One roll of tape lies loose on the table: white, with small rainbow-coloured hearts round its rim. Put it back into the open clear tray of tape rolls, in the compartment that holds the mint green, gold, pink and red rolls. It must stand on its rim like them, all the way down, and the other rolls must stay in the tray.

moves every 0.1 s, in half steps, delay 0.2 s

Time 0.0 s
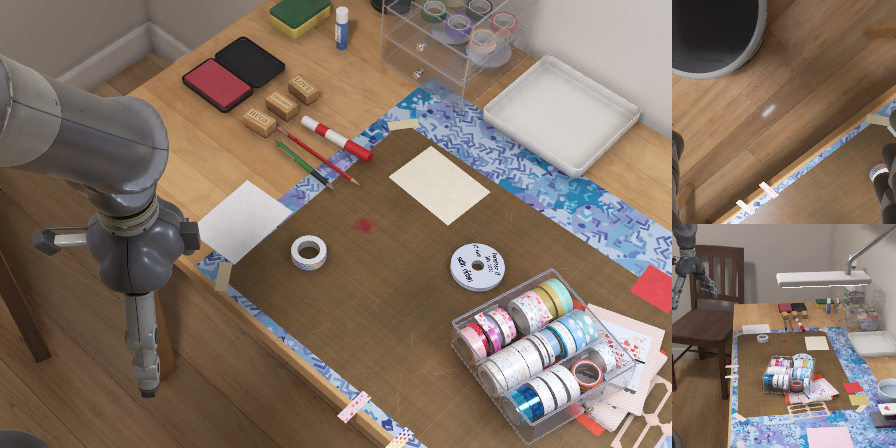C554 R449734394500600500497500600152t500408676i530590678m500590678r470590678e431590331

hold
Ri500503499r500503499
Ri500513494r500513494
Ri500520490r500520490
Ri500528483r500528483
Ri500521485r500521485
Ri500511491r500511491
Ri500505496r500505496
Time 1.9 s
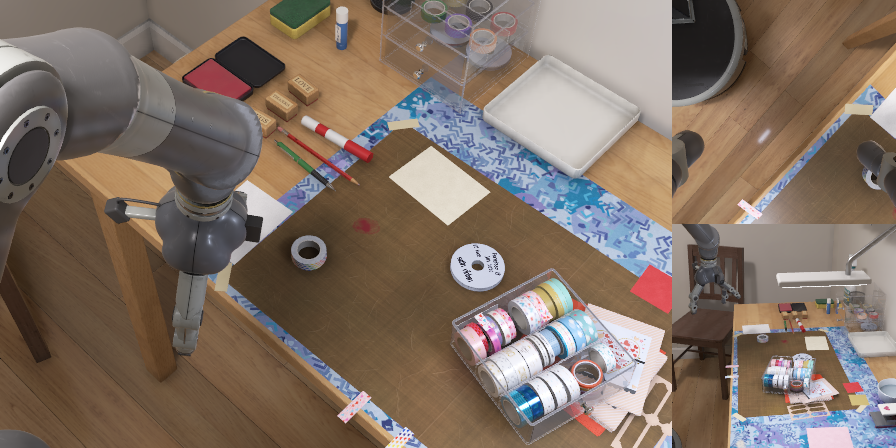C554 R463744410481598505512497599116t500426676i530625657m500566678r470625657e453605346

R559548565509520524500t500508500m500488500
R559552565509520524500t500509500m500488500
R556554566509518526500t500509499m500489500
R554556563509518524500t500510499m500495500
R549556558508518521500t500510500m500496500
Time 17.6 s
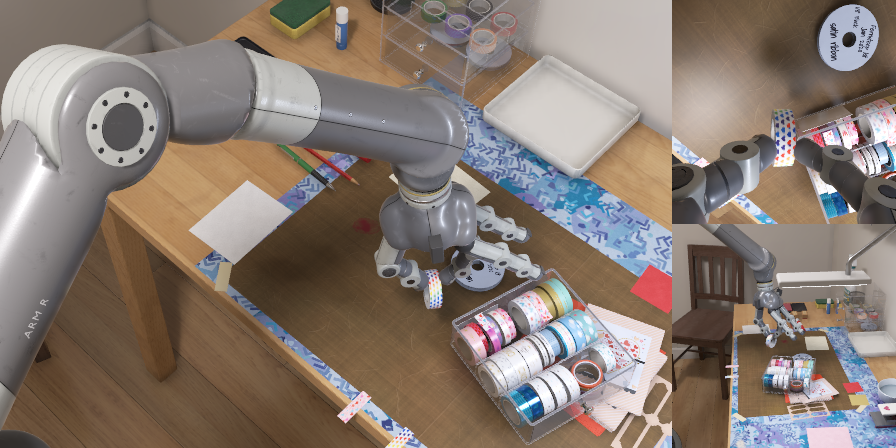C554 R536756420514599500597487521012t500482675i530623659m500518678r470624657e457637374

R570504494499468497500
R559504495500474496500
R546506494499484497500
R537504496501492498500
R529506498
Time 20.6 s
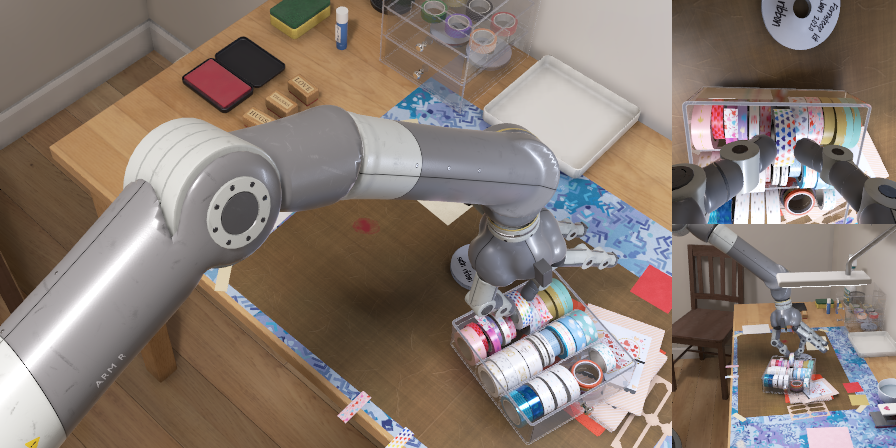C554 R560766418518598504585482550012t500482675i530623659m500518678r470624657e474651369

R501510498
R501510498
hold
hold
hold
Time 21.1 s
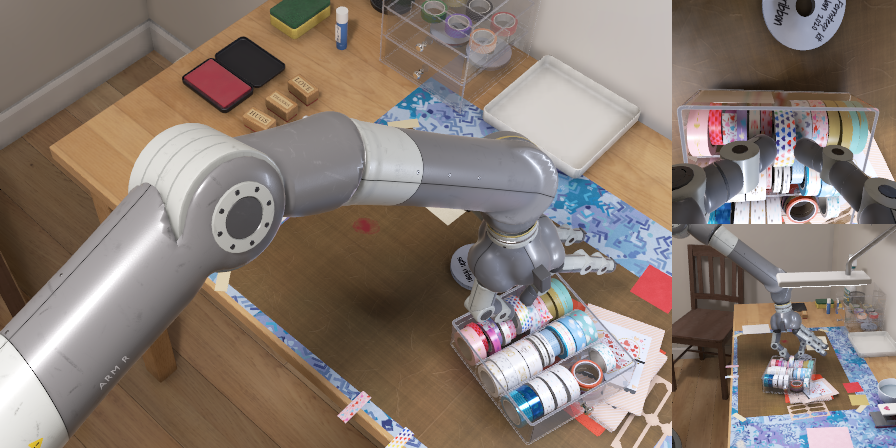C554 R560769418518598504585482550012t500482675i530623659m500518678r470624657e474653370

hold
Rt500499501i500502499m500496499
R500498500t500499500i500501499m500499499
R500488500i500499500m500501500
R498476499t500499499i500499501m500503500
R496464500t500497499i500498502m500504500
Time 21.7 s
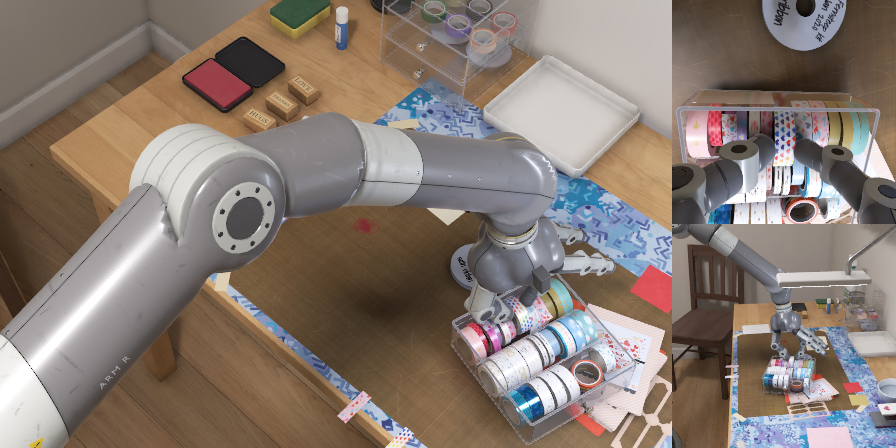C554 R560769418518598504585482550014t500481676i530623658m500518678r470624657e474652370

R494454499t500496500i500497503m500504500
R493446497t500496500i500501499
R489446495t500496501e479462498
R486454496i500503497m500501500e481468498
R486462496i500502498e485472495
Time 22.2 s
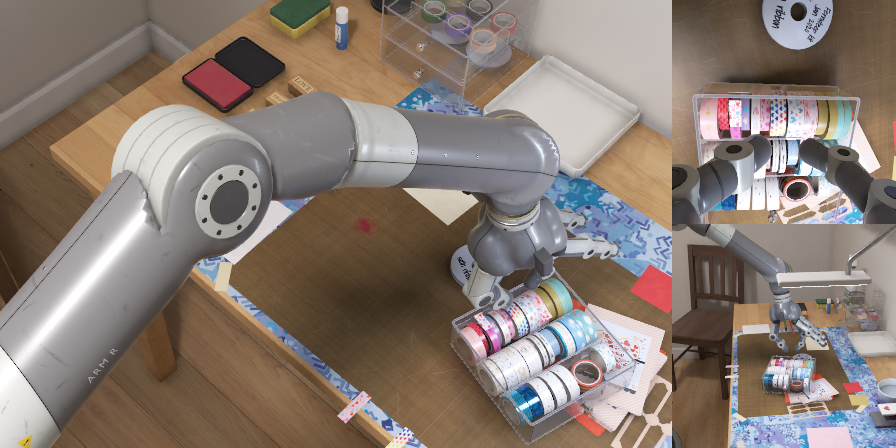C554 R559757417519598505585482550022t500477675i530622660m500523678r470624657e470642368

R492470494e489478495
R492478494e491482496
R494488498e494490498
Re497498501
hold
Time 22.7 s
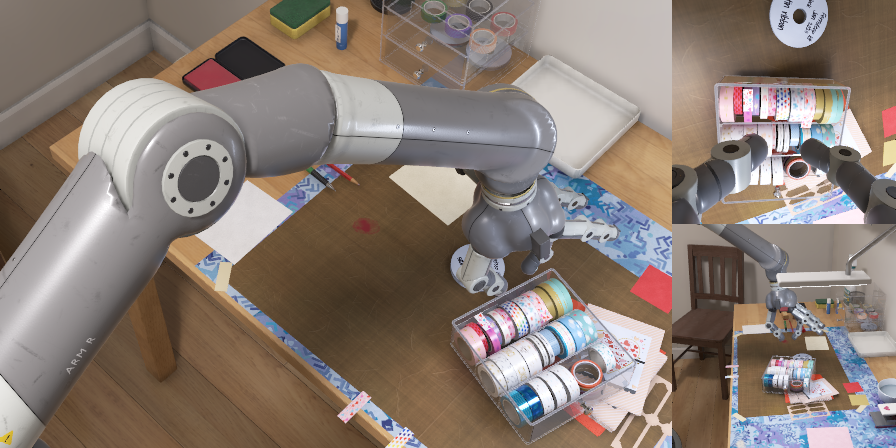C554 R556748416519598505585482550025t500475676i530624657m500523678r470624657e467636367

hold
hold
hold
hold
hold
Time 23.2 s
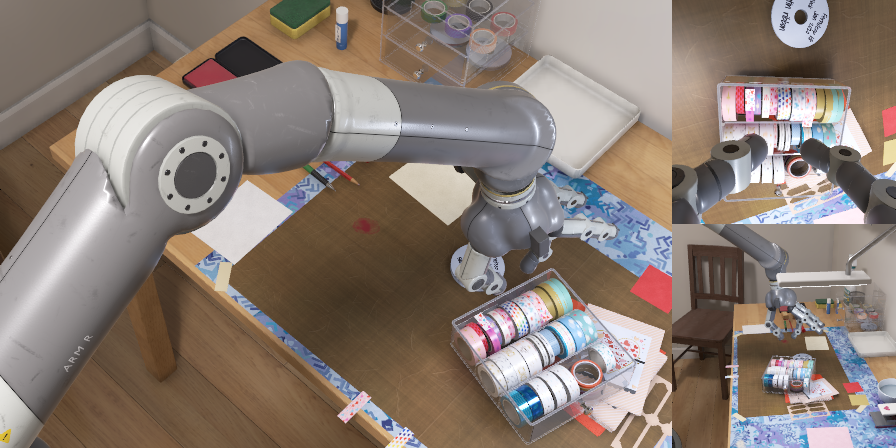C554 R556748416518598504585482550025t500475676i530624657m500523678r470624657e467637367

hold
hold
hold
hold
hold
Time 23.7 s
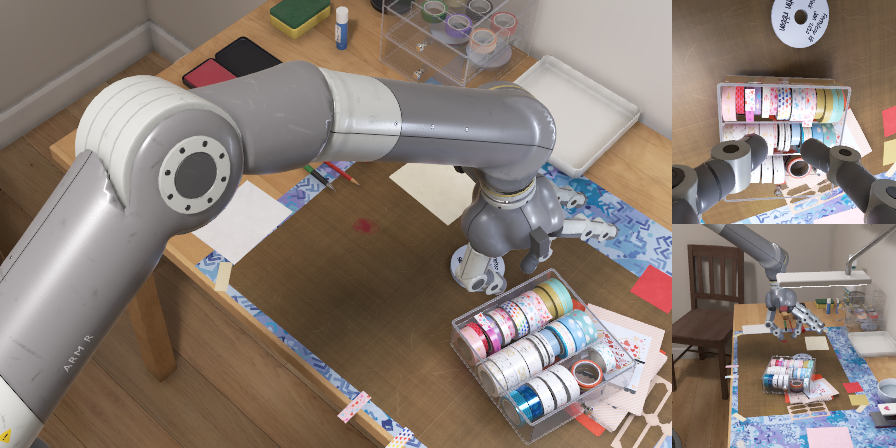C554 R556748416518598504585482550025t500475676i530624657m500523678r470624657e467637367

done
